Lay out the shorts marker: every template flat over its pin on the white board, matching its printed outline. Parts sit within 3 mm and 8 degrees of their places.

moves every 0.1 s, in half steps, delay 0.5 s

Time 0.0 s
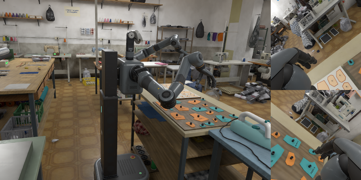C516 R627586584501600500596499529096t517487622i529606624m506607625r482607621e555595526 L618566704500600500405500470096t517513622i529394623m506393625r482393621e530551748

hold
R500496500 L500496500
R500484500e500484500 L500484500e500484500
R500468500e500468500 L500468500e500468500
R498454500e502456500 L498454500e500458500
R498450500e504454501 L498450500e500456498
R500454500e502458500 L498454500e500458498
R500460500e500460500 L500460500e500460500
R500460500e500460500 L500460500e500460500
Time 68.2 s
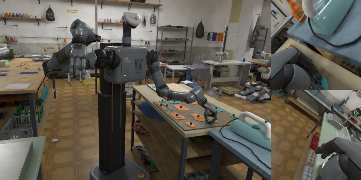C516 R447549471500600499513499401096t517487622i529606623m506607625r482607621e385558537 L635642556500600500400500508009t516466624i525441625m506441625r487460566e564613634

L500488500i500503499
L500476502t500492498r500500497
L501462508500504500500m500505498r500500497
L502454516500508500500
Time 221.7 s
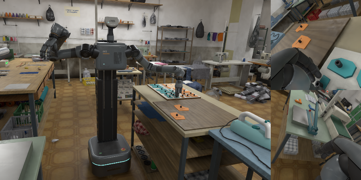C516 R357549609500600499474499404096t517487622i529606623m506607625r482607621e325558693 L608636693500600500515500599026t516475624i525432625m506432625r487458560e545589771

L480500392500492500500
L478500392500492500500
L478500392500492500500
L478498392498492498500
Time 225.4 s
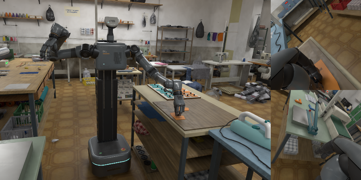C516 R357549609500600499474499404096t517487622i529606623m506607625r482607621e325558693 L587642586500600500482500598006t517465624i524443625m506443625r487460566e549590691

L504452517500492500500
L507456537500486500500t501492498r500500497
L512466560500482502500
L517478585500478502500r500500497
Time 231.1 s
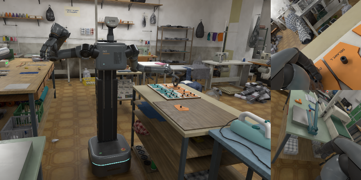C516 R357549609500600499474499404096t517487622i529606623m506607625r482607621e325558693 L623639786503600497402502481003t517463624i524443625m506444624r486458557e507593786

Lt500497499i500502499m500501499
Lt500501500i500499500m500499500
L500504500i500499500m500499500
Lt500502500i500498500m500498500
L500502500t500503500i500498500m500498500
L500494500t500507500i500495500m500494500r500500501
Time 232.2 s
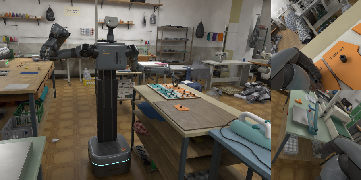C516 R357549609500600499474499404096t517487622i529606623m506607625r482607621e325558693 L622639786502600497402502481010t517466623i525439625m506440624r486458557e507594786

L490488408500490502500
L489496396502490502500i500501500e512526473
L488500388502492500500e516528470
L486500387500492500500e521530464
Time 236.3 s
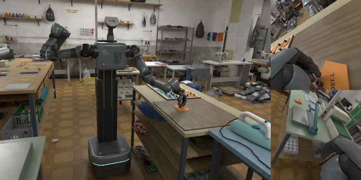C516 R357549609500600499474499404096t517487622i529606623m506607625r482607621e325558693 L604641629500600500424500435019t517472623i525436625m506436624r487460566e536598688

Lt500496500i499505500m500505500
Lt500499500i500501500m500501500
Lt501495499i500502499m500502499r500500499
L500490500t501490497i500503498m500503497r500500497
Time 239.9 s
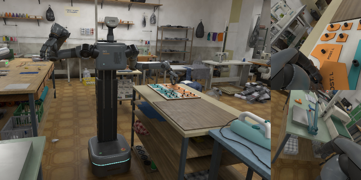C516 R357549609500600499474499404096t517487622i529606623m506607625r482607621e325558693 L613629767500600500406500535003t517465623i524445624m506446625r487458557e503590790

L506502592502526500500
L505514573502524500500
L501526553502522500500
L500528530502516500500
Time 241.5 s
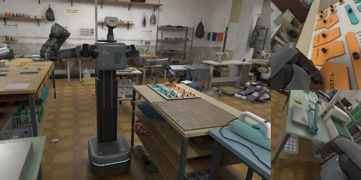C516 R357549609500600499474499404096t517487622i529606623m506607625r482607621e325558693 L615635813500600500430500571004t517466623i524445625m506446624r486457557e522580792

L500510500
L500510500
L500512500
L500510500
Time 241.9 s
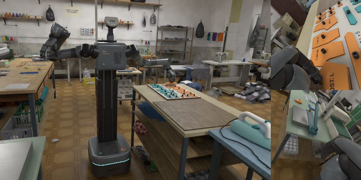C516 R357549609500600499474499404096t517487622i529606623m506607625r482607621e325558693 L616636812501600498433502574004t516466623i524445625m506446624r486457557e525580792

L500506500
hold
hold
hold
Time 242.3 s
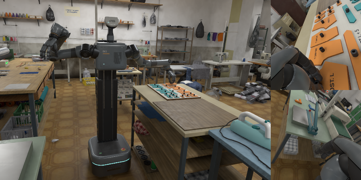C516 R357549609500600499474499404096t517487622i529606623m506607625r482607621e325558693 L616639812501600498433502574004t516466623i524445625m506446624r486457557e525581791

L500502500t501494499i500503499m500502499
Lt500498500i500501500m500501500
Lt500501500i500499500m500499500
Lt500501500i500499500m500499500
Lt500502500i500498500m500498500
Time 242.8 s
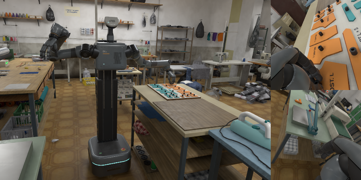C516 R357549609500600499474499404096t517487622i529606623m506607625r482607621e326558693 L616640812501600498433502574006t516467623i524444625m506445624r486457557e525581791

Lt500503500i500497500m500497500
L500492500t500507500i501491500m500492500r500501501
L500482500t500512500i501487500m500486500r500501505
L500466500500498500500t500508500i501490500r500503507
L498456500500494500500t500502500m500494500r500502507
L496460499500488500500i500499500r500501505
L492470501502484502500r500500503
L492462501502482502500
L494450499502482500500r500500501
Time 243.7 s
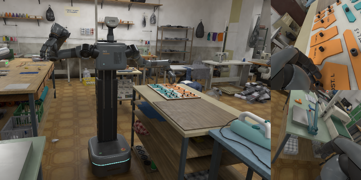C516 R357549609500600499474499404096t517487622i529606623m506607625r482607621e325558693 L616637812501600498433502574025t516475624i525434625m506435624r487458560e524580792

L494444499502482500500e475506503
L492440499500482500500e482510498
L494426499500482500500e492508497
L498420500500482502500e500504498
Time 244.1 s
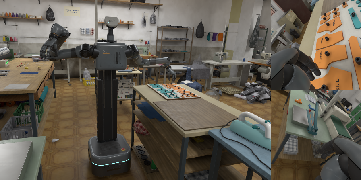C516 R357549609500600499474499404096t517487622i529606623m506607625r482607621e325558693 L615629812500600499426501567028t516475624i526431625m506431624r487460566e518580794

L500448500e504502499
L500480500500496500500
hold
hold
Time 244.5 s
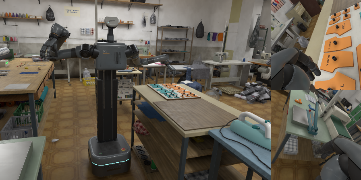C516 R357549609500600499474499404096t517487622i529606623m506607625r482607621e325558693 L613616812500600500417500556028t516475624i525431625m506431624r487460566e514581794

hold
hold
hold
hold
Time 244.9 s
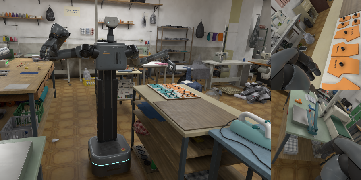C516 R357549609500600499474499404096t517487622i529606623m506607625r482607621e325558693 L613607812500600500414500550028t516475624i525431625m506431624r487460567e514581794

hold
hold
hold
hold
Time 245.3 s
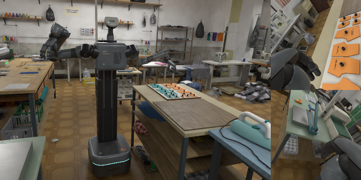C516 R357549609500600499474499404096t517487622i529606623m506607625r482607621e325558693 L613607812500600500414500550028t516475624i525431625m506431624r487460567e514581794

hold
hold
hold
hold
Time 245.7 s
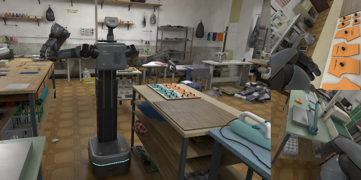C516 R357549609500600499474499404096t517487622i529606623m506607625r482607621e325558693 L613607812500600500414500550028t516475624i525431625m506431624r487460567e514581794

done
